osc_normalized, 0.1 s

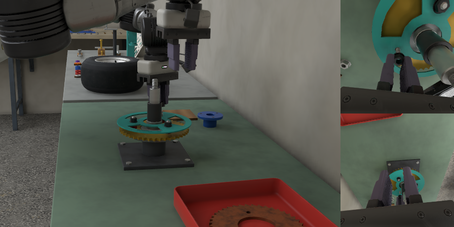R 504 -334 271, 0 0 -100, -97 -23 0, 23. L 470 -82 135, 4 -5 -100, -79 -61 0, 14. Base. Camera 419 -1238 418, 7 96 -27, 100 -6 3

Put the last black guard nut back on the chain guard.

[0.000, 0.000, 0.000, 0.000, 0.000, 0.000, 0.52, 0.000, 0.001, -0.016, 0.000, 0.000, 0.000, 0.84, 0.000, 0.000, 0.000]
